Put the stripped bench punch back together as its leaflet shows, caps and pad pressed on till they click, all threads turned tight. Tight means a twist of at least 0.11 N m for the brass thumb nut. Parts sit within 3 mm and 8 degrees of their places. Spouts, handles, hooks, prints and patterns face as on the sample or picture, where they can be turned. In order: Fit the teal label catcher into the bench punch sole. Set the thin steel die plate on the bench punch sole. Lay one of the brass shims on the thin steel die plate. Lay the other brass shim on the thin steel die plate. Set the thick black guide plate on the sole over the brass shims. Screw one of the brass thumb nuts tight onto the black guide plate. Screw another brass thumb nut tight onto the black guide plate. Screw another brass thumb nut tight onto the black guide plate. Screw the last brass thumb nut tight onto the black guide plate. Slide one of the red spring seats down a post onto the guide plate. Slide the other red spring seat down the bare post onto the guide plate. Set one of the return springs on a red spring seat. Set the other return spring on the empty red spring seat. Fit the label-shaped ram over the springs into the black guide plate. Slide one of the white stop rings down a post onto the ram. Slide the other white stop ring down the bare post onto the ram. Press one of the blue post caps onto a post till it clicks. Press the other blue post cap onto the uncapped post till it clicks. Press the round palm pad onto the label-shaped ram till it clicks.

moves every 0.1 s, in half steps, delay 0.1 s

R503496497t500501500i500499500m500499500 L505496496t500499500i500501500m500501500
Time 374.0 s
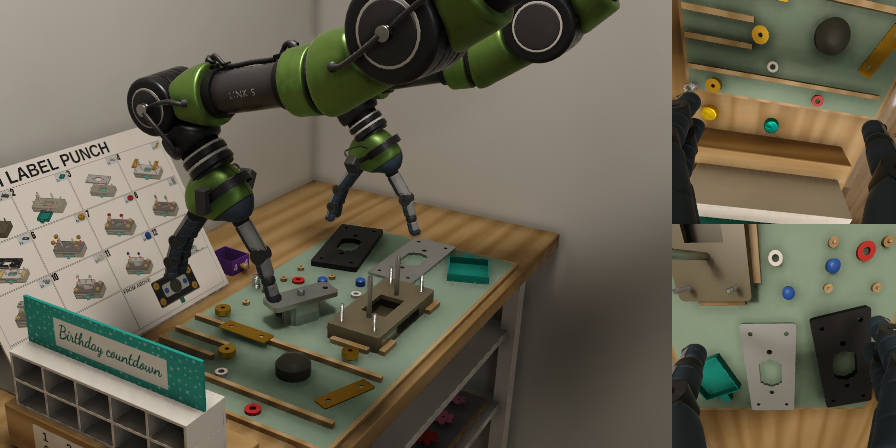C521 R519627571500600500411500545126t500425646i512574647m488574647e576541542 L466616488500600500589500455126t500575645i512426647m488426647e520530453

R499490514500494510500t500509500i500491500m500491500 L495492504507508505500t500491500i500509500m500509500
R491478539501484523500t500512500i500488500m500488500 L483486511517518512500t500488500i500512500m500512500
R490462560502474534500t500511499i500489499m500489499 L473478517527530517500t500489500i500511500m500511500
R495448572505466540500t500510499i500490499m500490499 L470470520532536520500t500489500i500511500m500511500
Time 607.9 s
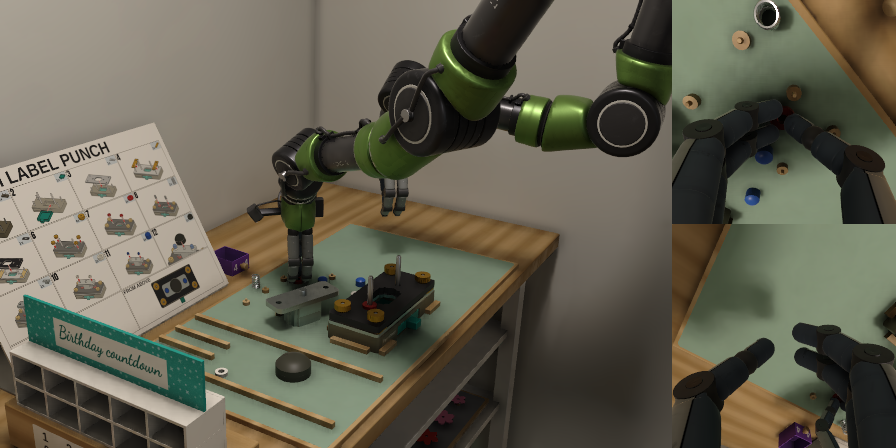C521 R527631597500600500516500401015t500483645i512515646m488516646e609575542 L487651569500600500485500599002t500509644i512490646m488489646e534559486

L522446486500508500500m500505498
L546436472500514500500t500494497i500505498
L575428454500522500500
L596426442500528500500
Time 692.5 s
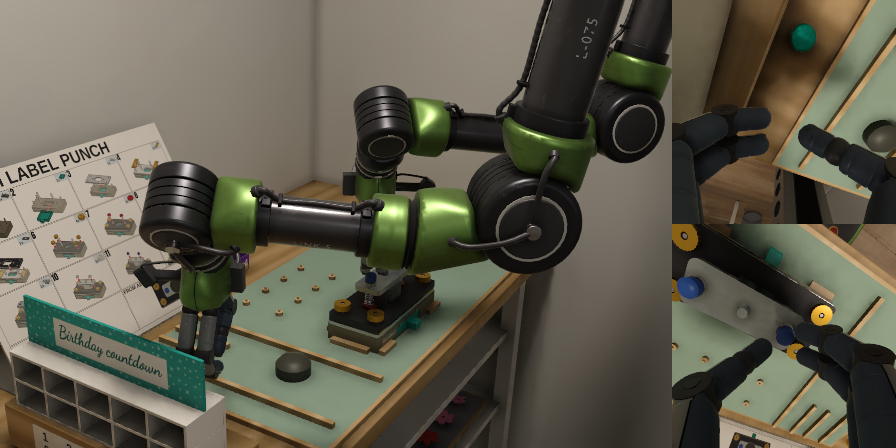C521 R517626526501600499506499400019t500482645i512517647m488517647e601573531 L466631460500600500520500598020t500519629i512482631m488482631e549574442

R491484489500492500500t500482500i500519499m500519499
R475498471501480502500i500515500m500515500
R457516449501466502500
R435538427500452500500
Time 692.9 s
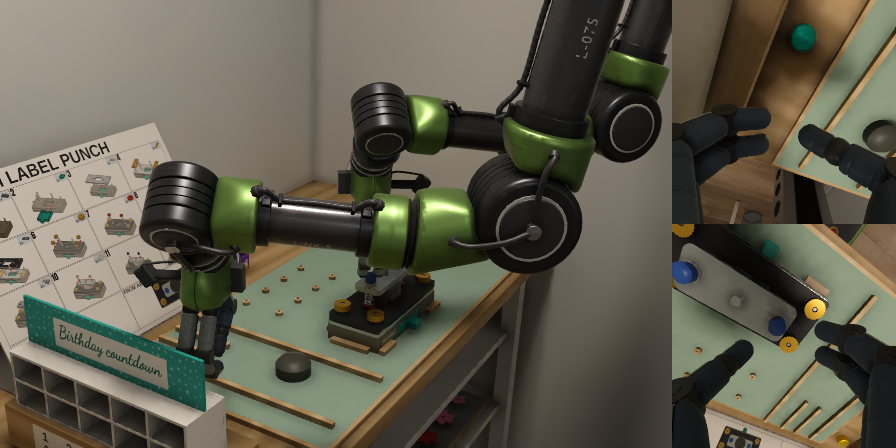C521 R514625523500600500513500401053t500465645i512534647m488534647e599573530 L466631461500600500520500598020t500519629i512482631m488482631e549574442

R421548412500442500500
R413554403500436500500t500499500
R415554402499436503500
R423548411499442503500
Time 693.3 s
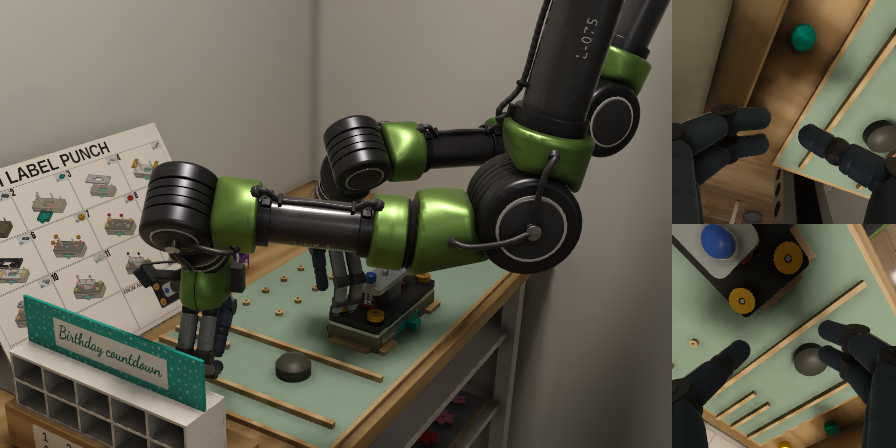C521 R500633508501600501545500411056t500463645i512536647m488536647e589569525 L466631460500600500520500598020t500519629i512482631m488482631e549574442

R436542426499450503500
R459538452498466501500
R480534475
R495524491498492501500
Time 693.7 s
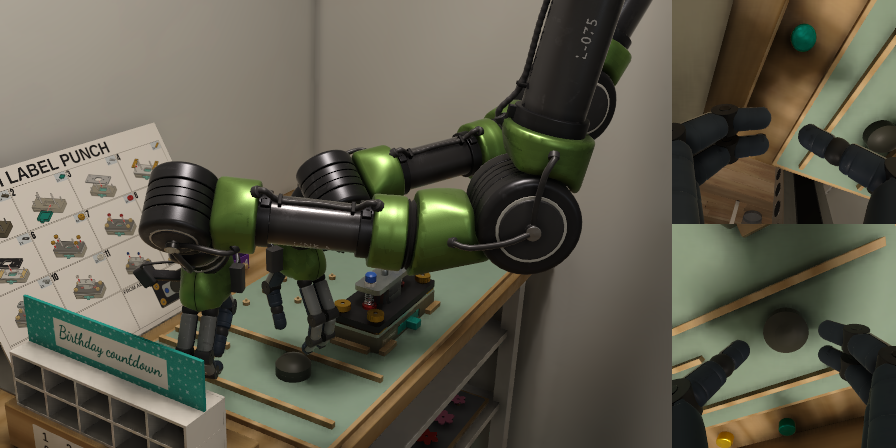C521 R490641497501600501567500426056t500463645i512536647m488536647e578563518 L466631460500600500520500598020t500519629i512482631m488482631e549574442

hold
hold
hold
hold
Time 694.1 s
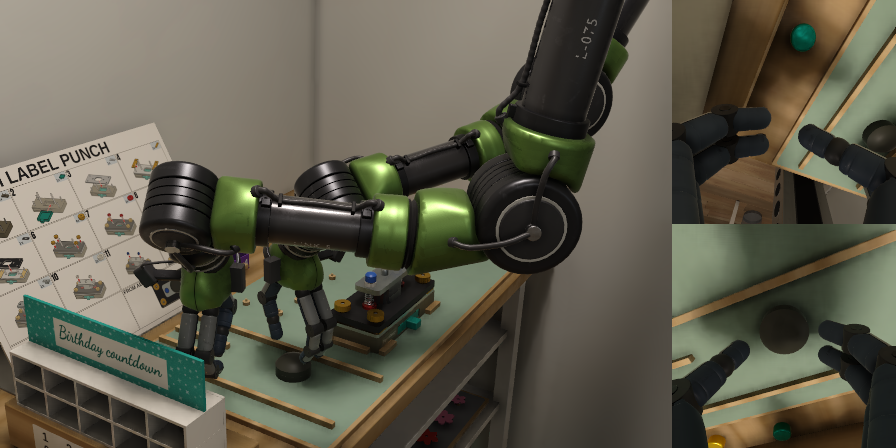C521 R489643496501600500569500427056t500463645i512536647m488536647e577562517 L466631461500600500520500598020t500519629i512482631m488482631e549574442

R500510500
R500522500499500503500
R500532500
R500536500
R502530499
